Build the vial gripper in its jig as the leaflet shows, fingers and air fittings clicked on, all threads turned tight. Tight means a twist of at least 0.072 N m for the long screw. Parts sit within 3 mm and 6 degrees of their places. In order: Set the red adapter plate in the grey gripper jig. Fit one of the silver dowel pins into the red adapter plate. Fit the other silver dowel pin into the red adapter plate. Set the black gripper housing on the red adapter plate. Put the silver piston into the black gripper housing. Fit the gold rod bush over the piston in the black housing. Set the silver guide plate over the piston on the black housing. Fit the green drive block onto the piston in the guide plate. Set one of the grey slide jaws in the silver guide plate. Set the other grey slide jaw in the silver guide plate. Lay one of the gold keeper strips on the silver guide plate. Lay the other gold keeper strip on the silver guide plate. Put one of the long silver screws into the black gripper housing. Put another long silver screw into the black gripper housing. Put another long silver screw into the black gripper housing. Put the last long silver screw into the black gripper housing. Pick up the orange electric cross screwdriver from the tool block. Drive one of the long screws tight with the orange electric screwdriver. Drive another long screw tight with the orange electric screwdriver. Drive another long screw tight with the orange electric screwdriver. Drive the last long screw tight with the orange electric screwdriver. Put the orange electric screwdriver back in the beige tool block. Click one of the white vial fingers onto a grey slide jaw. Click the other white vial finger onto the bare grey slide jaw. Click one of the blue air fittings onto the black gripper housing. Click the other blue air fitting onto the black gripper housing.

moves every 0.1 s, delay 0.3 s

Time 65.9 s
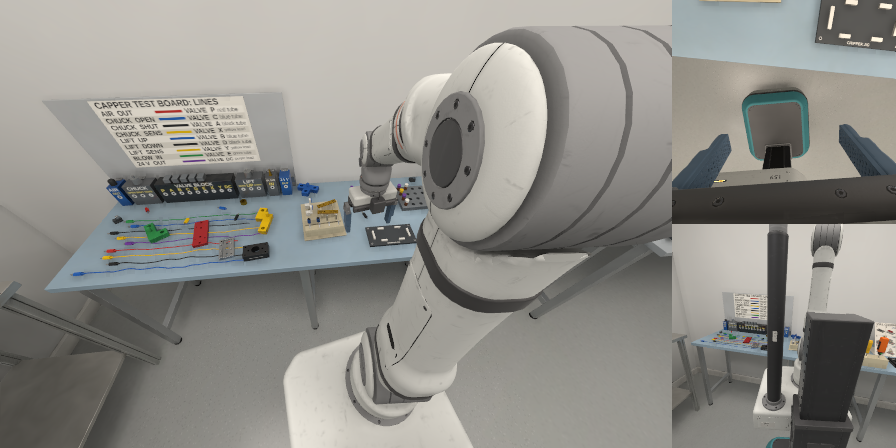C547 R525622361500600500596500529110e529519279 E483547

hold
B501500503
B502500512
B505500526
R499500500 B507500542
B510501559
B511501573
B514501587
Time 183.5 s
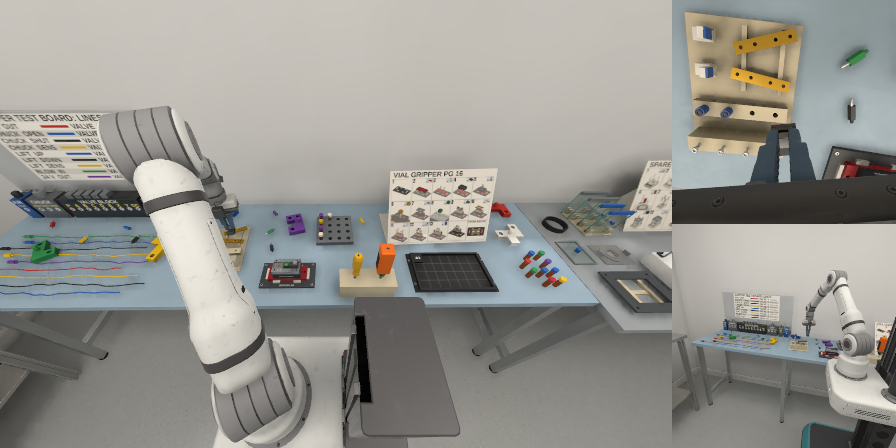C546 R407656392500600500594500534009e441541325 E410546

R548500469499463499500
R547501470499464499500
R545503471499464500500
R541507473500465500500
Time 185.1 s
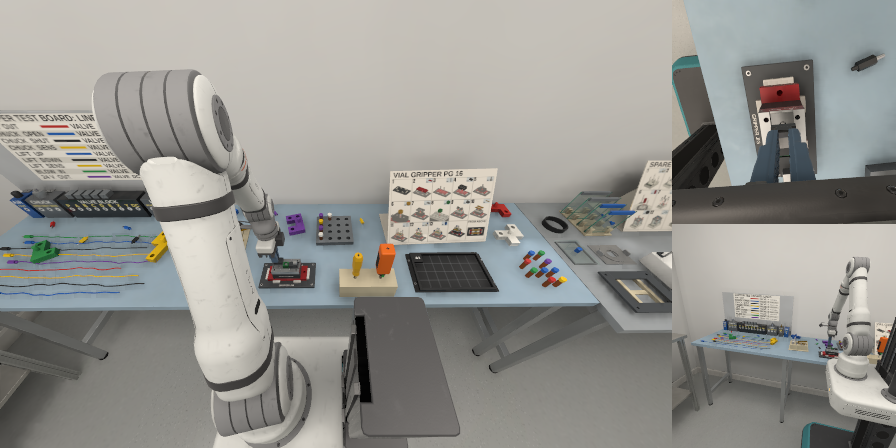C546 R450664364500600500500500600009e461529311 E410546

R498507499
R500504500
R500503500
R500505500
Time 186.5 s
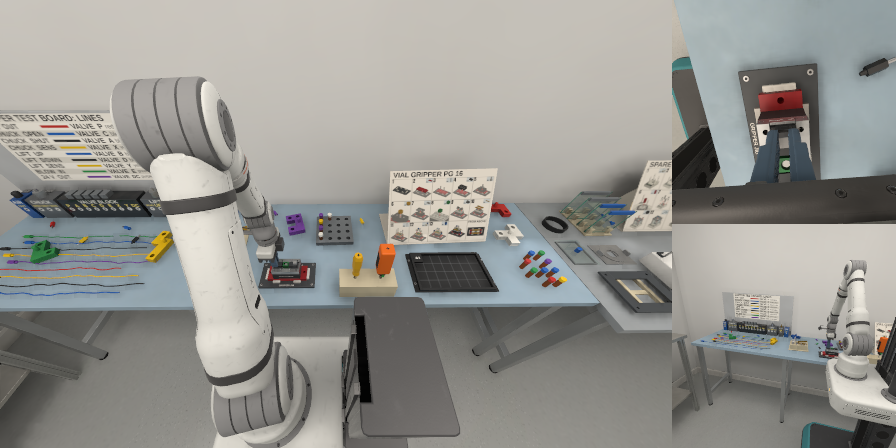C546 R449670364500600501500499600013e460531316 E410546

R496487504500504500500
R490476510500509500540
R475477523500517500540
R462486536500523500540
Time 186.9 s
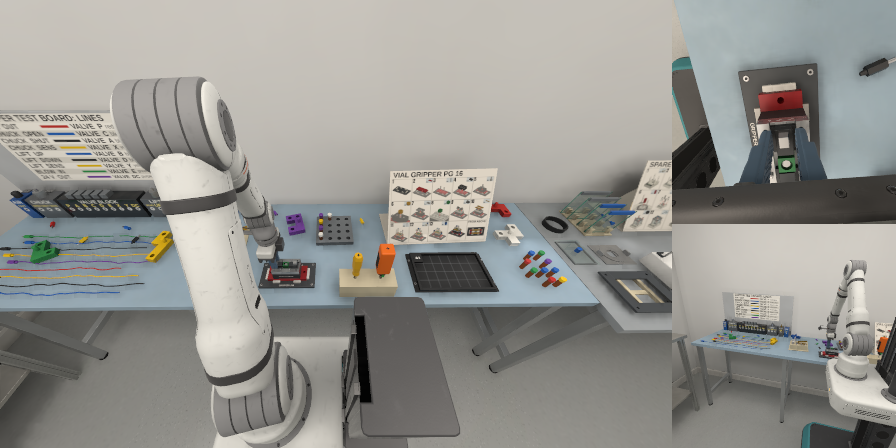C546 R449669364500600500500500600022e460531316 E410546

R453495544499525500540
R452498545500525500540
R453499544500525500540
R453500545501524500539
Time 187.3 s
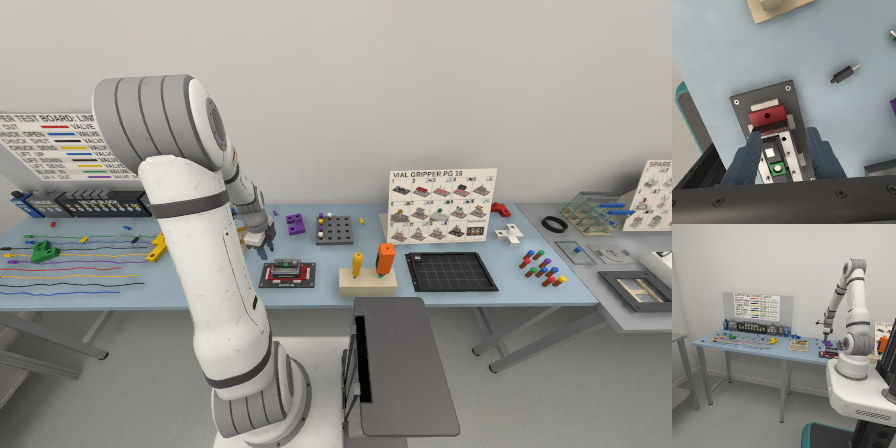C546 R440662373500600501521499598049e456531315 E410546

R453500546501524501500
R453500545501524501500
R453501545500525501500
R454506544500526500500
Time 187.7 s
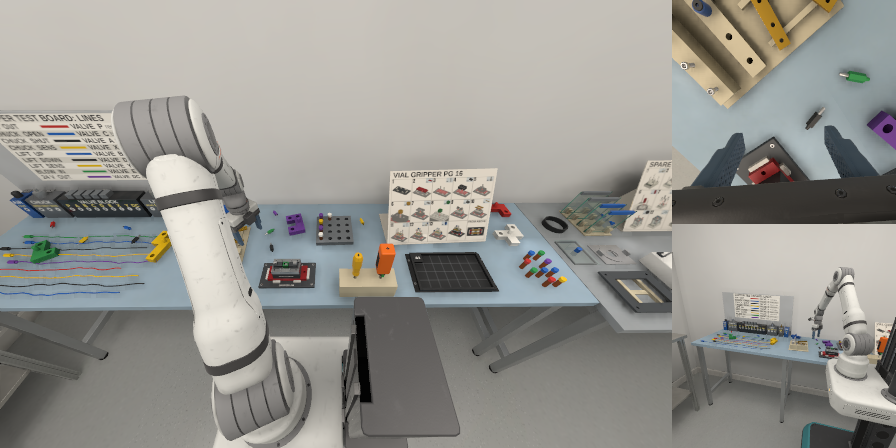C546 R421661390501600500553500585085e447540326 E410546

R459520539501528500500
R467531531501528500500
R481525518501519501500
R493510507
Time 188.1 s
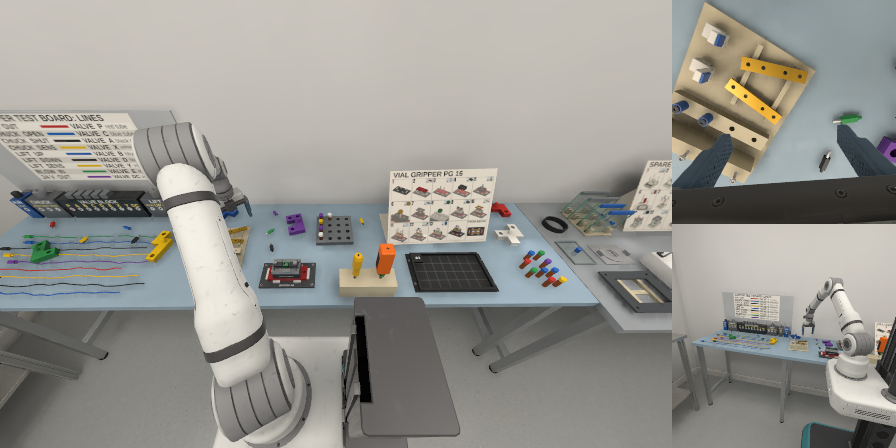C546 R399663410500600500582500557106e434558340 E410546

R500499501
R501499500
hold
hold
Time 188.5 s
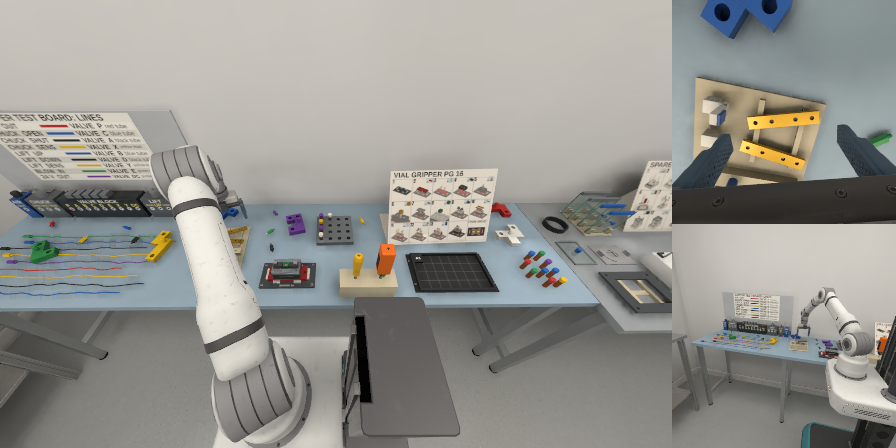C546 R392671417500600500592500538106e430566345 E410546

hold
R500499500
hold
hold
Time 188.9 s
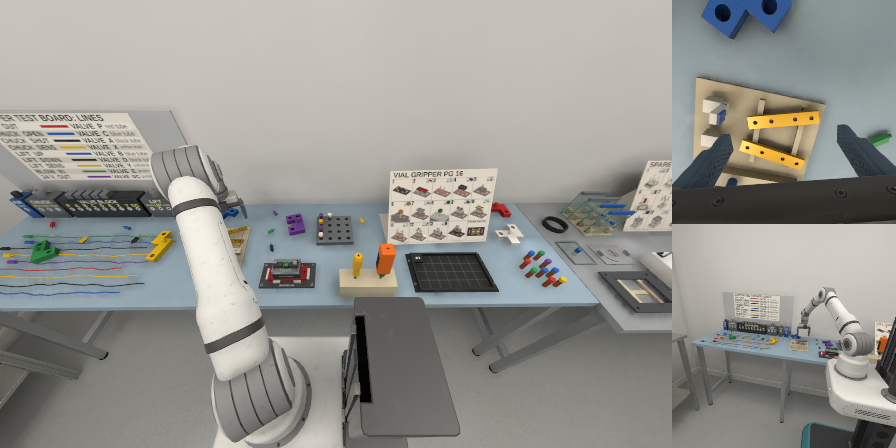C546 R393671417500600500592500538106e431566345 E410546

R500512499
R499524498
R499531498
R499529499
R500522500
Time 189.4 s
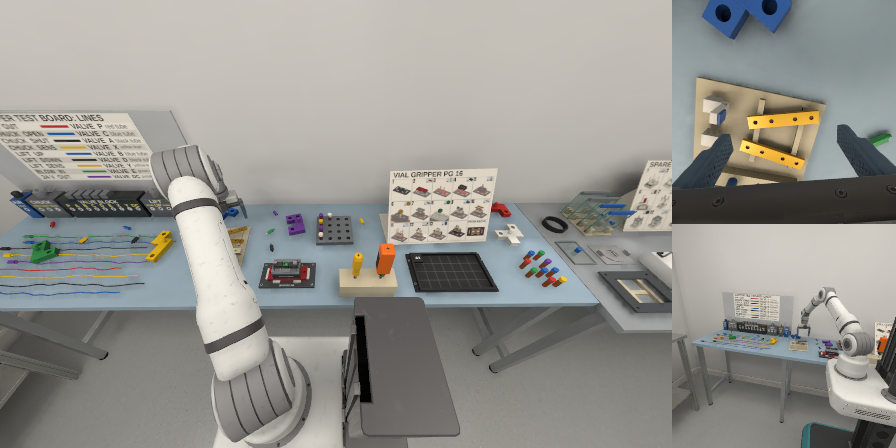C546 R392673417499600501592500538106e430568346 E410546

R500516500
R500508500
R501504500
hold
